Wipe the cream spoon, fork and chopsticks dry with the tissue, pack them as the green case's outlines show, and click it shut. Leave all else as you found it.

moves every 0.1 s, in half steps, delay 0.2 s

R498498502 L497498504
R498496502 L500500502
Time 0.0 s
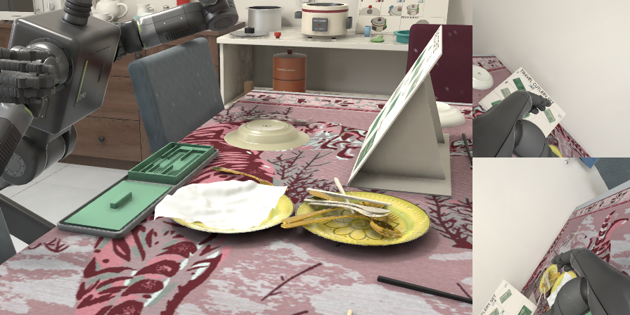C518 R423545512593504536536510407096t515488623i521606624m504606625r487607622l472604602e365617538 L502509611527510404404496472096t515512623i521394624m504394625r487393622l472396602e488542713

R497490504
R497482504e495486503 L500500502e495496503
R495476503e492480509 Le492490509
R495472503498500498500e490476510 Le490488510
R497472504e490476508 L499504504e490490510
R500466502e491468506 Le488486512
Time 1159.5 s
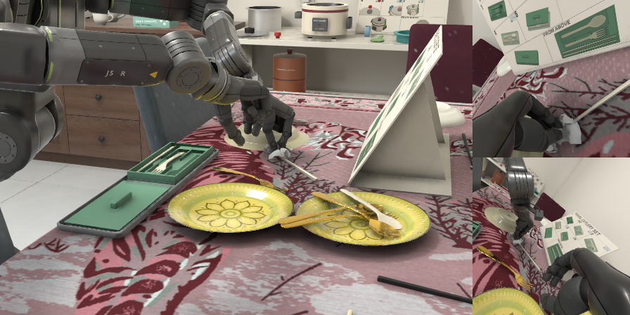C518 R506576515522594526560466573018t515531624i524564625m507563625r490541566l479539559e417527445 L524606588501600500407501464000t519460625i526449626m506457623r490457556l478458551e483536653

L507498481e504496476
L504494489
L501486496
L500474500
L500460502
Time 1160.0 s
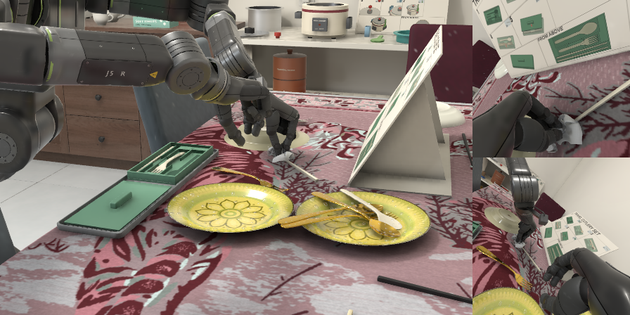C518 R506576515522594526560466573018t515531624i524564625m507563625r490541566l479539559e417527445 L526606583500600500407500464000t519460625i526449626m506457623r490457556l478458551e484535649

L498446502
L498430502
L500416502e503452507
L501412504e503448507
L502414511498504502500e499452518
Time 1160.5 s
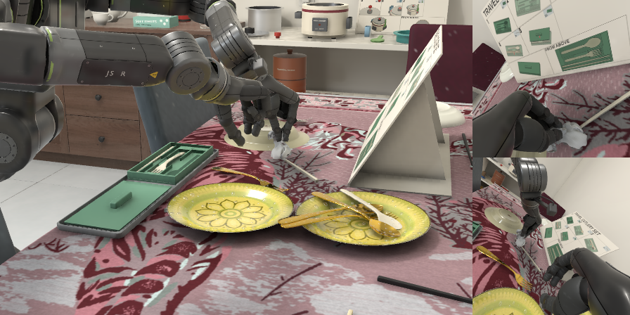C518 R506576515522594526560466573018t515531624i524564625m507563625r490541566l479539559e417527445 L526593583501600500407501464000t519460625i526449626m506457623r490457556l478458551e484528651

L504430523492514501500e490466547
L511442539484522499500
L515454553480528500500
L518462560480532500500t497488496
L520468560480532498500
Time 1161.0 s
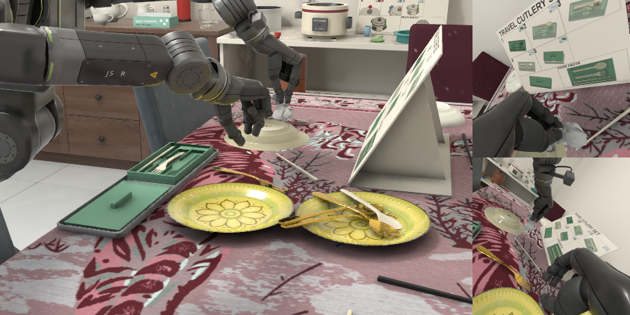C518 R506576515522594526560466573018t515531624i524564625m507563625r490541566l479539559e417527445 L528574588500600492403498475000t519460625i526449626m506457623r490457556l478458551e480520665

L518472558478532500500t497489496
L518472558478532500500
L520472558478534500500t497488496
L520472558478534500500t497489496e458506555
L520472558478532500500t497488496
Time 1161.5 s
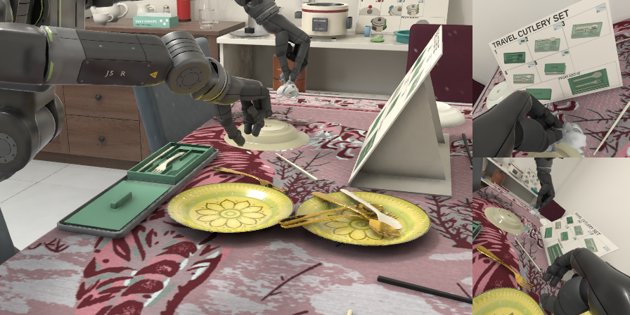C518 R506576515522594526560466573018t515531624i524564625m507563625r490541566l479539559e417527445 L533566602495597474400496505000t519460625i526449626m506457623r490457556l478458551e469522686

L518472558478532498500
L516478550482528499500
L509486528
L501494508496504499500
Lm500501500
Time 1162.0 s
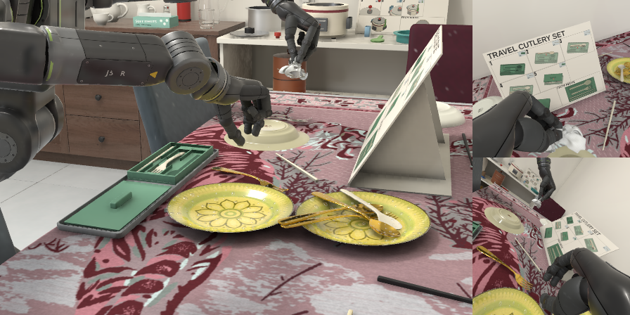C518 R506576515522594526560466573018t515531624i524564625m507563625r490541566l479539559e417527445 L538560616486591460405500532000t519460625i526449626m506457623r490457556l478458551e462525694

hold
hold
hold
hold
hold
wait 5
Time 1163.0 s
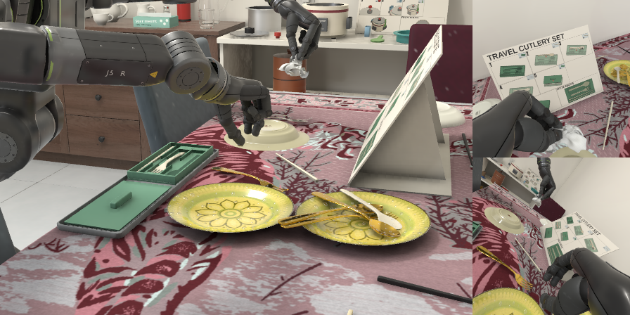C518 R506576515522594526560466573018t515531624i524564625m507563625r490541566l479539559e417527445 L538560616486590459405500532000t519460625i526449626m506457623r490457556l478458551e462525695

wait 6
Rt500497501i499503501m499499499
Rt500487503i498515503m499490491
Rt500472502i498530502m499480472
Rt501465499i496534498m500482458
Rt501470496i493527495m501491464
Rt500482496m501499481
Ri496506498m500499493
Rm500501495
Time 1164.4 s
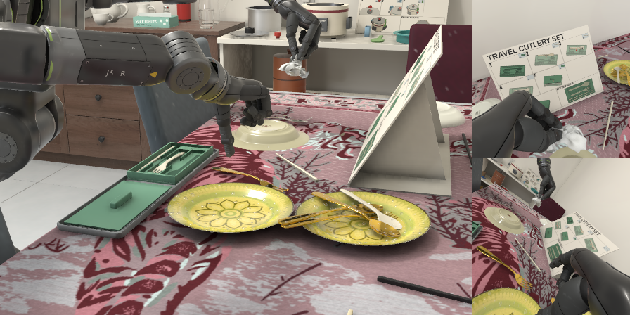C518 R506576515522594526560466573065t515493624i518603625m506543581r490541566l479539559e417527445 L538560616486590459405500532000t519460625i526449626m506457623r490457556l478458551e462525695

hold
hold
R517508531497510506500t500507502i499498501
R533518565492518511500t500513502i499493502
R544520585490524512500t501515500i500489501
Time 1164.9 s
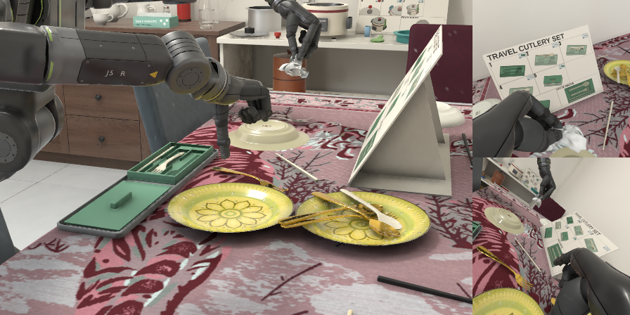C518 R506576515522594525561467572072t515488623i515606624m506544574r490541566l479539559e419527446 L538560616486590459405500532000t519460625i526449626m506457623r490457556l478458551e462525695

R548520586488528512500t500512497i500487501e604506541
R549518588490528512500t500509491i500488495e609510552
R548518586490528510500t500512484i500488488e605518561
R542520574490528510500t501510486i501488483e594520566
R537522566490526510500t501511490i501490487e582520565
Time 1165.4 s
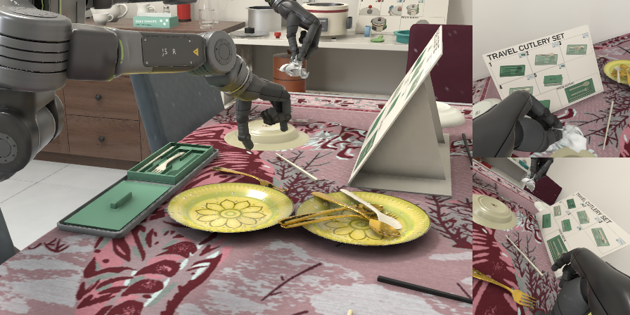C518 R518583536514598513578481559043t515508619i515587623m506544574r490541566l479539559e445530457 L538560616486590459405500532000t519460625i526449626m506457623r490457556l478458551e462525695

R533528555490520508500t501511496i501490493e568516561
R530534550495512507500t501511498i501490498
R525540541497508506500t501510500i501489500
R522542534497508506500t501506500i501495500
R521542530497508506500i501495500
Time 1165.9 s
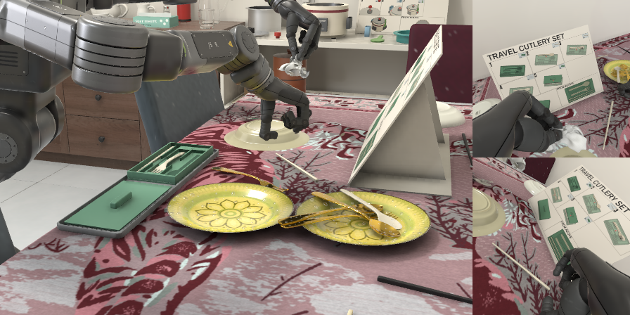C518 R527591551507600504589492546016t517525606i517570607m506544574r490541566l479539559e462535472 L538560616486590459405500532000t519460625i526449626m506457623r490457556l478458551e462525695

R521538528497508506500t499496500
R519540528497508506500t499496499i500494498m500500499r500500499l500500499
R517538527497508506500t500499500i500499500m500499500r500500501l500499500
R511526518t500501500i500499500m500499500
Rt501505499i501497499m500500499r500500499l500500499
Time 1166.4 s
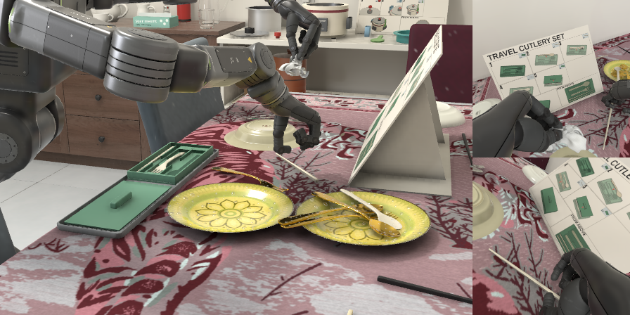C518 R533602559501600501592499539011t517526606i518562607m506544574r490540565l479539559e469541484 L538560616486590459405500532000t519460625i526449626m506457623r490457556l478458551e462525695

R500498500t501503500i500501501m500501500r499500500l500501500
Rt500502500
Rr500500501l500500501
R498498500
hold
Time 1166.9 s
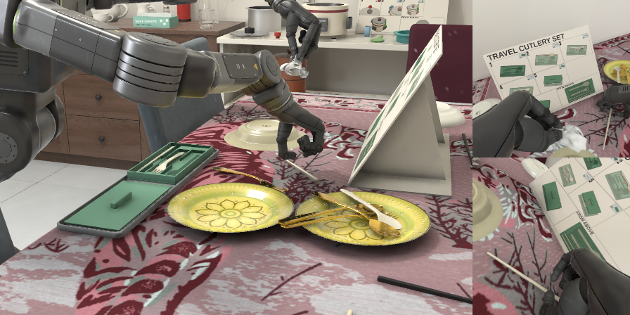C518 R534605561500600501593500538008t517531606i518563608m506544574r490540566l479539559e470542485 L538560616486590459405500532000t519460625i526449626m506457623r490457556l478458551e462525695

hold
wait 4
R498510500
R498522500
R498528500
R498522498
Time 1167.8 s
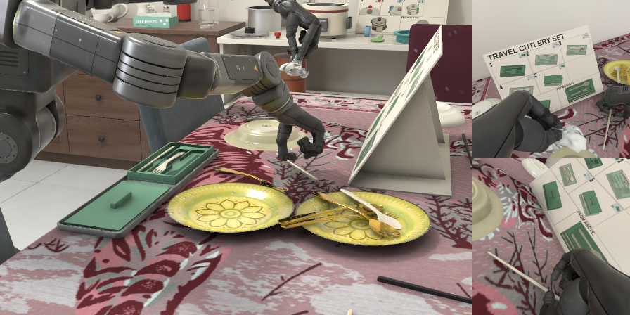C518 R534607561500600501592500538008t517530606i518563608m506544574r490540566l479539560e470543486 L538560616486590459405500532000t519460625i526449626m506457623r490457556l478458551e462525695

R498518498
R498512500
R498506500e503498505
hold
hold
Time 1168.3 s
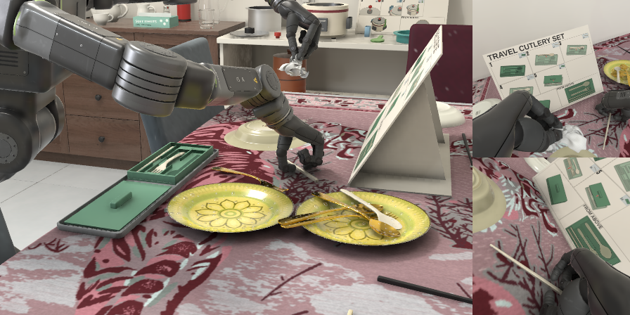C518 R534612561500600501592500538008t517530606i518563608m506544574r490540566l479539560e469545486 L538560616486590459405500532000t519460625i526449626m506457623r490457556l478458551e462525695

Ri499500500
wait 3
Rt500505500i500495500
hold
Ri500495500
Ri500495500
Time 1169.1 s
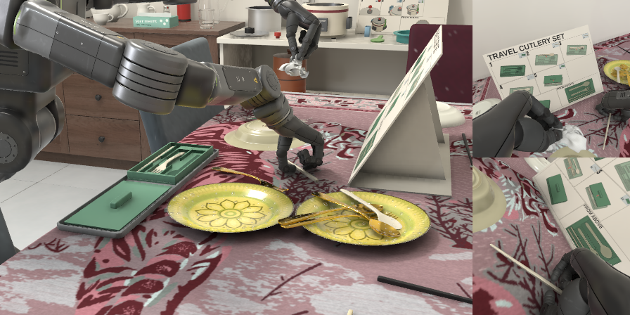C518 R534612561500600501593500538003t517534606i518560608m506544574r490540566l479539560e469545486 L538560616486590459405500532000t519460625i526449626m506457623r490457556l478458551e462525695

Rt500501500i500495500
Rt500501500i501495500
Rt500502500i501495500
Rt500503500
Rt500500499i500499499
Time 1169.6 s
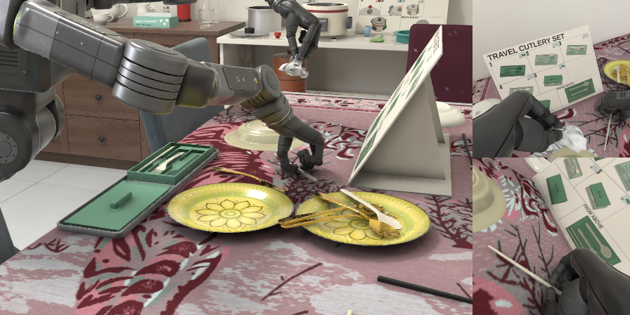C518 R534612561500600501593499538000t517536607i519554608m506544574r490540566l479539560e469545486 L538560616486590459405500532000t519460625i526449626m506457623r490457556l478458551e462525695

Rt501503497i501497497m500500497r500500497l500500498
Rl501500497
Rt501504498i501496498m500500497r500500497
Rm500500497r500500497l501501497
Rm500500497r500500497
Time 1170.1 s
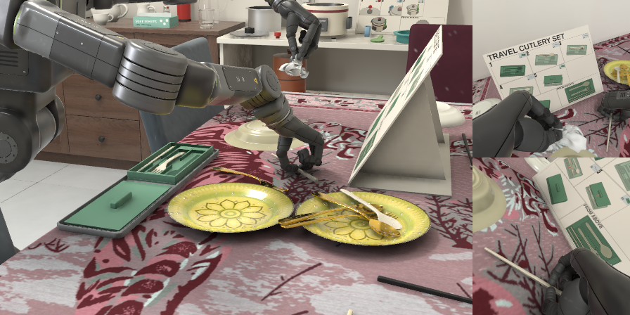C518 R534612561500600501593500538000t518536605i520553607m506544571r490540563l479539557e469545486 L538560616486590459405500532000t519460625i526449626m506457623r490457556l478458551e462525695

Rm500500497r500500497l500500498
Ri500496498m500500497r500500497l500500498
hold
Rm500500497r500501498l500501498
R498492500
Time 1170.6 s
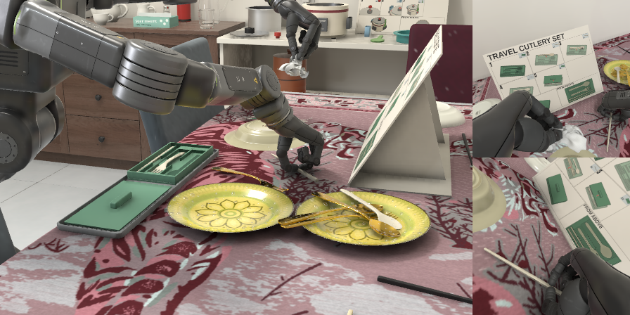C518 R534612561500600501593500538000t518536606i520553608m506544566r490540559l479540554e469545486 L538560616486590459405500532000t519460625i526449626m506457623r490457556l478458551e462525695

R498484500
R500474500r499501499
R498468500
R498462500
R498456498
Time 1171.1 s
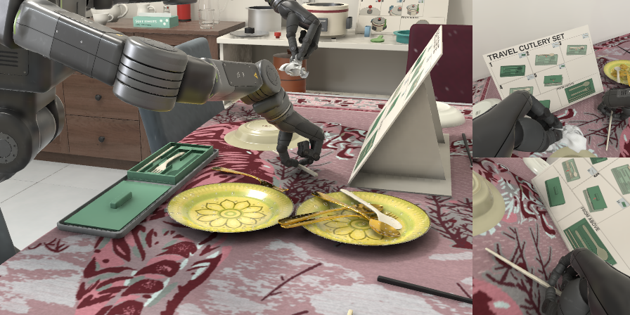C518 R534607561500600501593499538000t518536606i519553608m506544564r490542558l479541552e470543486 L538560616486590459405500532000t519460625i526449626m506457623r490457556l478458551e462525695

R496458499500498500500
R490464500500494500500
R481472503500484500500
R475476504500470500500
R464482506500462500500e493480482
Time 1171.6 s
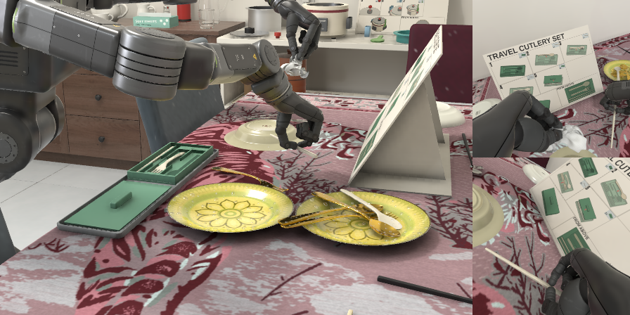C518 R533598561500600501590499543000t518536606i519553608m506544564r490542557l478541552e469539483 L538560616486590459405500532000t519460625i526449626m506457623r490457556l478458551e462525695

R458486507500460500500
R456490508500462500500
R458494507500462502500
R460494507500462502500
R460494507502462500500
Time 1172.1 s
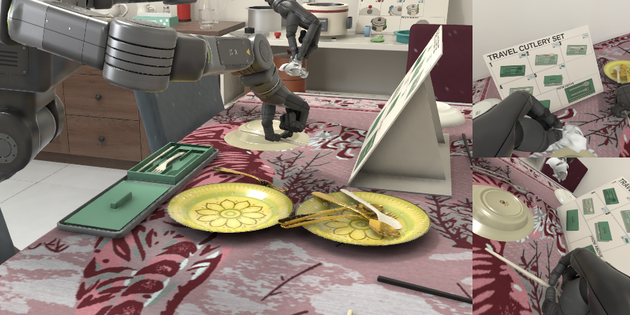C518 R523595563500600500570500571000t518536606i519553608m506544564r490542557l478541552e467535478 L538560616486590459405500532000t519460625i526449626m506457623r490457556l478458551e462525695

R460496507502460500500
R460496507500460500500
R460494507500462500500
R458494507500462500500
R458496507500460500500e500498500
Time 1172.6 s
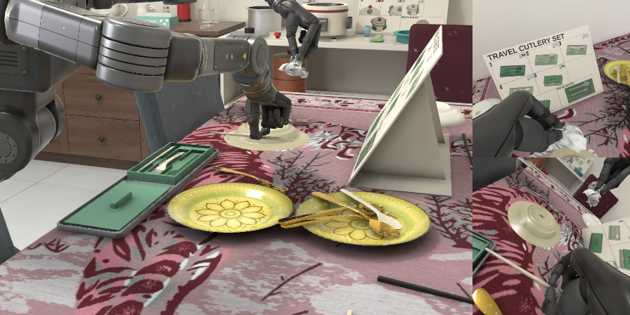C518 R513595565500600500541500591000t518536606i519553608m506544564r490542557l478541552e465535476 L538560616486590459405500532000t519460625i526449626m506457623r490457556l478458551e462525695

R458496509500460500500
R460496509500462502500
R458498509500462502500
R458500507500462500500
R458500507500462500500
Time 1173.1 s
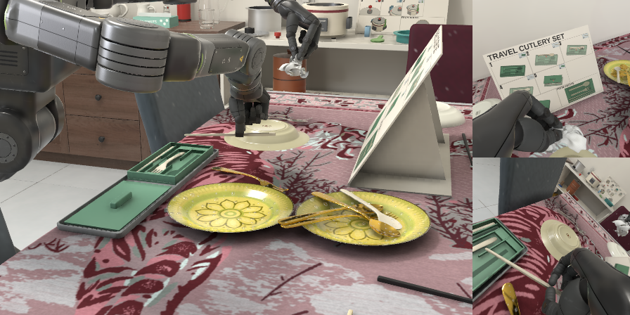C518 R502594568500600500507500600000t518536606i519553608m506544564r490542557l478541552e465536477 L538560616486590459405500532000t519460625i526449626m506457623r490457556l478458551e462525695

R458502509500462500500
R458504509500460500500
R458506509502460500500
R458506509502462500500e509506516
R458508509500462500500
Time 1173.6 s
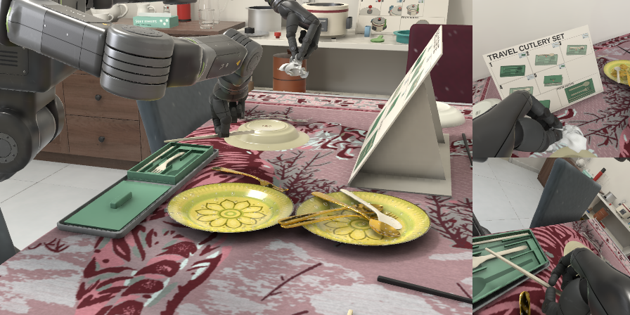C518 R491595570500600501472499596000t518536606i519553608m506544564r490542557l478541552e466539479 L538560616486590459405500532000t519460625i526449626m506457623r490457556l478458551e462525695

R455508510500460500500
R455508510500460500500
R456508508500462500500
R456508508500462500500
R456508508500462500500
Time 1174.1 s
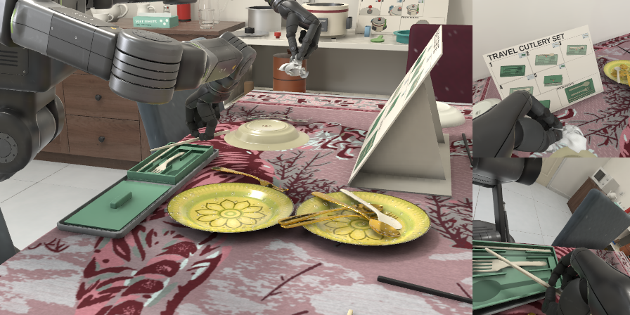C518 R480598573500600501440499580000t518536606i519553608m506544564r490542557l478541552e469541484 L538560616486590459405500532000t519460625i526449626m506457623r490457556l478458551e462525695

R455508510500462500500e513502527
R455508510500462500500
R456508508500462500500
R456508508500462500500
R458508509500462500500
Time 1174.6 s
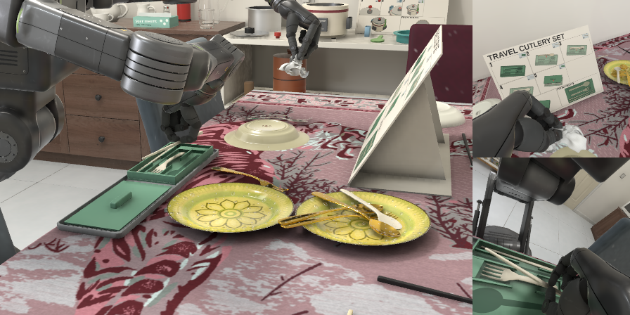C518 R469600575500600501416499555000t518536606i519553608m506544564r490542557l478541552e472543491 L538560616486590459405500532000t519460625i526449626m506457623r490457556l478458551e462525695

R458506509500462500500
R471504505500476500500
hold
hold
hold
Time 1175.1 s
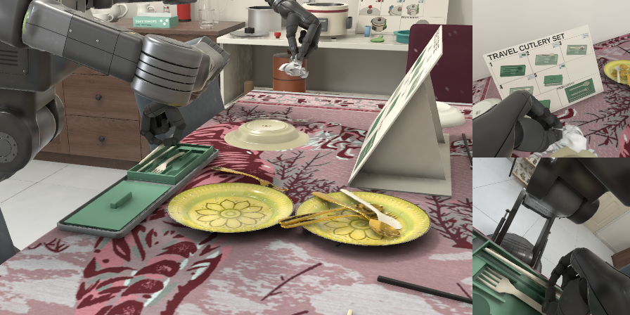C518 R461602577500600501405499532000t518536606i519553608m506544564r490542557l478541552e474545497 L538560616486590459405500532000t519460625i526449626m506457623r490457556l478458551e462525695

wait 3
R501504496502502498500
R501510492502504498500
R501512492
R501510496500502500500
hold
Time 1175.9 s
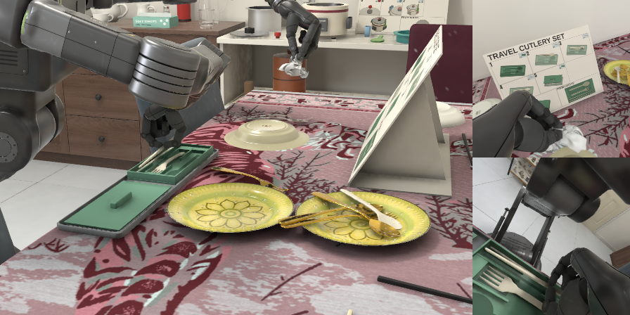C518 R462604576500600502406500534000t518536606i519553608m506544564r490542557l478541552e474546496 L538560616486590459405500532000t519460625i526449626m506457623r490457556l478458551e462525695

hold
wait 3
R498500498
R498504498
R498506498502500498500
R498504498
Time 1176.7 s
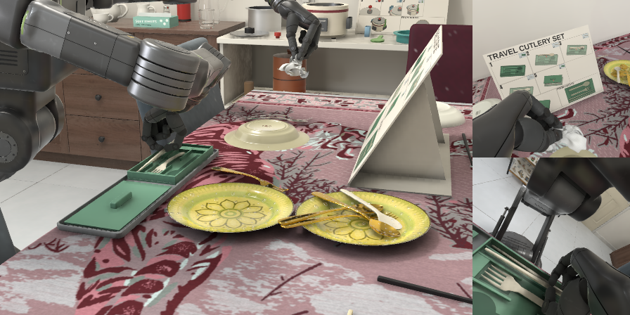C518 R462605576500600502406499535000t518536606i519553608m506544564r490542557l478541552e473547496 L538560616486590459405500532000t519460625i526449626m506457623r490457556l478458551e462525695

Rt501503499m500501500r500501500
hold
hold
hold
hold
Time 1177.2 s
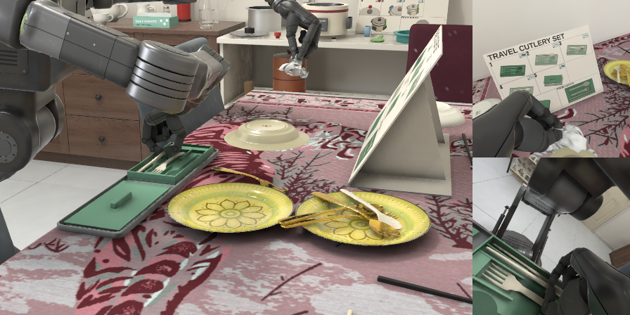C518 R462606576501600503406500535000t518536606i519553608m506545564r490542558l478541552e473547495 L538560616486590459405500532000t519460625i526449626m506457623r490457556l478458551e462525695

Rt500502500i500498499
Rt500499500i500501500
hold
Rt500498500i500502500
Rt500495500i499508500m500499504r500499502l500500502
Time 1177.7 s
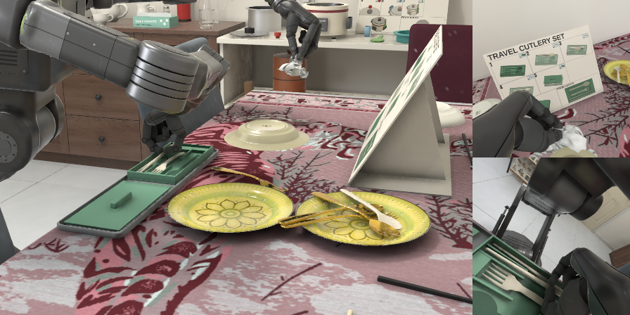C518 R462606576501600503406500535000t518535606i519553608m506545564r490543558l478541552e473547495 L538560616486590459405500532000t519460625i526449626m506457623r490457556l478458551e462525695

Rt500497500i499507500m500500506r500499504l500499503
Rt500499500m500500506r500500504
Rm500500505r500500504
Rm500499504r500500502l500500502
Rr500500502
